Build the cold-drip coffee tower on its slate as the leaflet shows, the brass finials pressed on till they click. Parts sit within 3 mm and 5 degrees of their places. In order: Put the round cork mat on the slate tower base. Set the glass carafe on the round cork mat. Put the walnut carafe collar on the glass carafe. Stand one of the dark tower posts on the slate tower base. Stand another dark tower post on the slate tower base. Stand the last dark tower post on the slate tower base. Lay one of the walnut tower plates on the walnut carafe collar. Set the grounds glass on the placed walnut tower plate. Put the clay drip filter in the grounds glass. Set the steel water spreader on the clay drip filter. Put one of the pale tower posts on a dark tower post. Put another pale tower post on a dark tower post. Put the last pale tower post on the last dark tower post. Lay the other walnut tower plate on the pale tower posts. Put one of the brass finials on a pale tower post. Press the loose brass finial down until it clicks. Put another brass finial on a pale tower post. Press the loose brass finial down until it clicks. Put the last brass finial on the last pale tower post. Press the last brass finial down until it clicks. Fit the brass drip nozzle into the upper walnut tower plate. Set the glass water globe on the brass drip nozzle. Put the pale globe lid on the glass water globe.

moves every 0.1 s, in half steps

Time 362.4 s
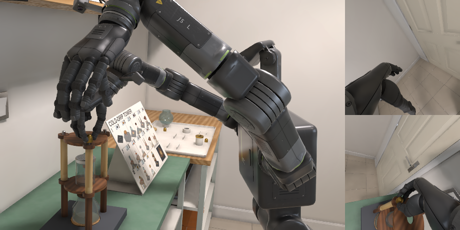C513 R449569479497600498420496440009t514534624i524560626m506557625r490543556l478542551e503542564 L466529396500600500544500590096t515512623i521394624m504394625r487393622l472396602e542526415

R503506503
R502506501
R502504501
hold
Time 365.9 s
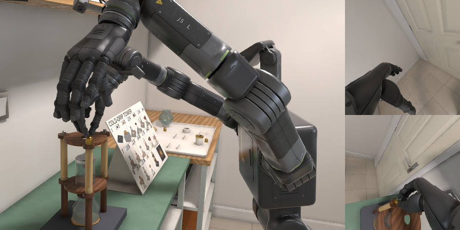C513 R449565479497600498420496440000t515541625i523556625m506553625r490540566l479540559e504541562 L466529396500600500544500590096t515512623i521394624m504394625r487393622l472396602e542526415

Ri500495500
Ri500495500
R503500503t500505498i500499499m500497499
R503504503t501512496i499497498m499494497r500501498l500500498
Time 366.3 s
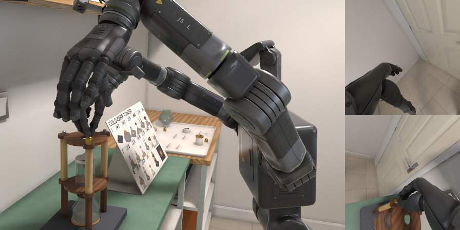C513 R449565479497600498420496440000t515542625i524552625m506552626r490540566l479540559e504541562 L466529396500600500544500590096t515512623i521394624m504394625r487393622l472396602e542526415

R501508503t500506498i500500499m500497499r500500497
R501510503r500500497l500500497
R502514501m500497499r500500497
R502518501t500507498i499497499m499496498r500501498
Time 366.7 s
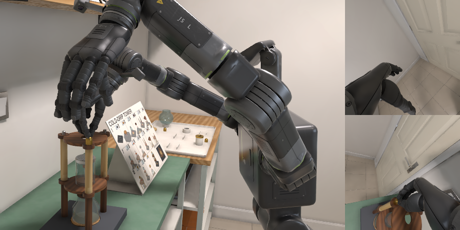C513 R449566479496600498420496440000t515544624i524553625m506551625r490540562l479540556e504542563 L466529396500600500544500590096t515512623i521394624m504394625r487393622l472396602e542526415

R502522501
R502524501
R500528500m500496498
R499498502
